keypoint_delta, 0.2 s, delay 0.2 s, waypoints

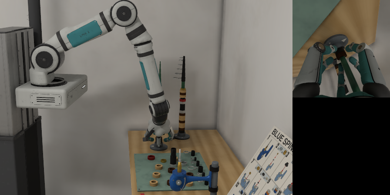R 65 631 1726, 3 76 64, 3 -64 76, 48, tips 0 -32 146, 30 -10 147, 19 26 147, -19 26 147, -30 -10 147. Camera 681, 0 25 97, 100 -1 0

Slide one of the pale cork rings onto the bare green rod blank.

R500472451500510474500522482t500500500i500500500m500500500r500500500l500500500
